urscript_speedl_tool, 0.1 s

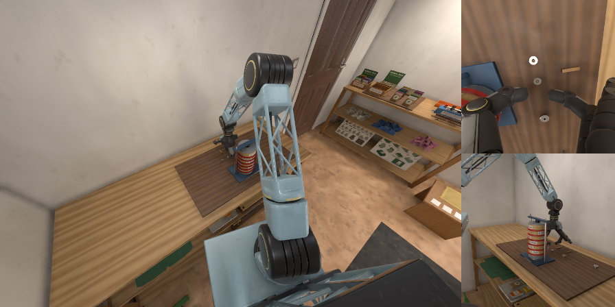R -16 819 744, 0 100 0, -37 0 93, 33, tips 0 -30 158, 30 125 157, 0 27 160, -30 125 157. Head -17 48. Camera 885, 0 74 67, 100 0 0

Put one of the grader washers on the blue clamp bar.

speedl(in_tool([-0.002, 0.001, 0.028, 0.00, 0.00, 0.00]), a=5)
rq_move(199)
set_thumb([0.000, 0.000, 0.000])
set_index([0.000, 0.000, 0.000])
set_middle([0.000, 0.000, 0.000])
set_ring([0.000, 0.000, 0.000])
set_head([0.00, 0.00])
